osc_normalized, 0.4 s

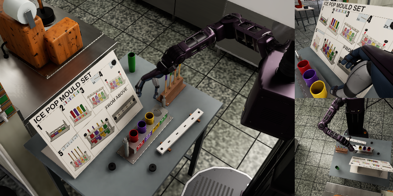R 493 -17 179, -17 61 -77, 96 28 1, 50, tips 12 8 104, 18 70 105, 3 70 105, -11 71 102, -23 73 92. Base. Camera 156 710 1220, 25 -55 -80, -90 -43 1

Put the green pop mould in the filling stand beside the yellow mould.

[0.341, -0.473, 0.096, 0.094, 0.023, -0.407, -0.24, 0.000, 0.000, 0.000, 0.000, 0.000, 0.000, 0.000, 0.000, 0.000, 0.000, 0.000, 0.000, 0.000, 0.000, 0.000, 0.000, 0.000, 0.000]
